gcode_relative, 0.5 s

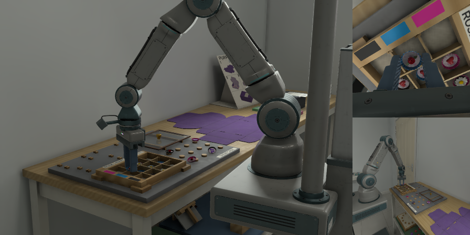R 476 135 865, -1 0 -100, 85 -53 0, 31. Base. Camera -314 1274 1374, 47 -85 -25, -87 -48 0

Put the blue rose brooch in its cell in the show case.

G91 G1 X0.2 Y0.5 Z-9.0 A0.2 B-0.3 C0.0 S29.6
